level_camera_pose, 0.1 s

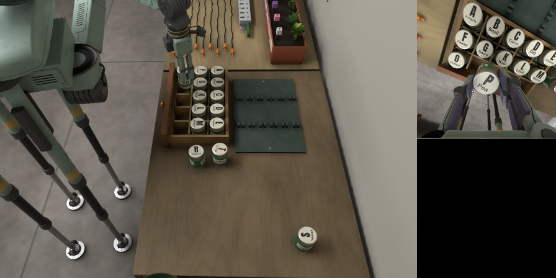R -107 765 827, 1 100 0, 40 -1 -92, 46. Base. Camera 930, -3 82 58, 100 3 0
R473691457501600500540499408046 B500500500

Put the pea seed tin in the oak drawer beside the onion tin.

R470692463500600500556500417043
